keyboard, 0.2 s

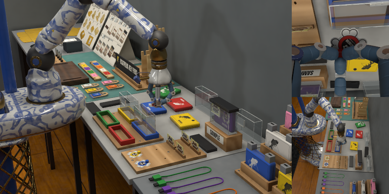R 31 639 1609, 0 100 0, 19 0 98, 6, tips 0 -12 132, 10 6 132, -8 5 133. Base. Camera 780, -1 35 94, 100 4 0

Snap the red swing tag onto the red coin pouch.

> d6 f3 w39 e15 x6
